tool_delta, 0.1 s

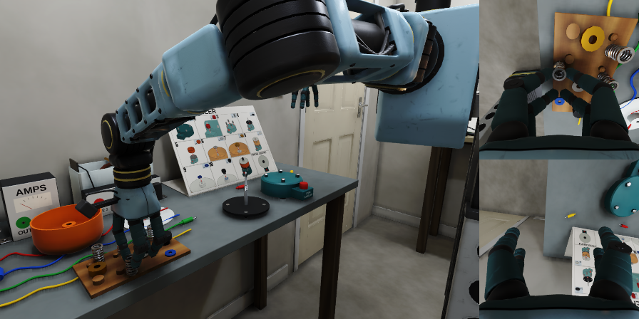R 255 48 1113, 0 100 0, -61 0 -79, 112, tips 19 -66 131, 19 66 131, -19 66 131, -19 -66 131. L -181 283 456, 0 100 0, -73 0 68, 15, tips 19 16 130, 19 -15 130, -19 -8 128, -19 9 128. Base. Camera 321, 0 23 97, 100 1 0

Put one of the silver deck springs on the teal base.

R500500500 L500500487500500500485t500488495i500518492m500511495r500488495 B500500500
